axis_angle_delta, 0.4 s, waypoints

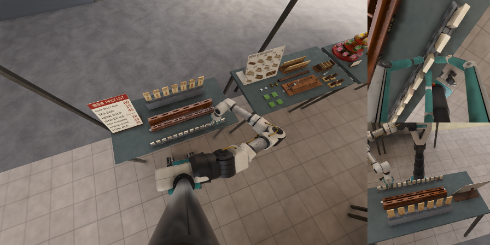R 389 -371 58, 0 0 -100, -99 -14 0, 26, tips 0 -20 200, 17 10 200, -17 10 200. Base. Camera 30 -23 1158, 35 -7 -93, -20 -98 -1

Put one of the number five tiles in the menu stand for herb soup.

position: 0.0 0.0 0.0; gripper: 1.5; thumb: 0.0 0.5 0.0; index: -0.4 -0.3 0.0; middle: 0.5 -0.3 0.0
base: 0.0 0.0 0.0
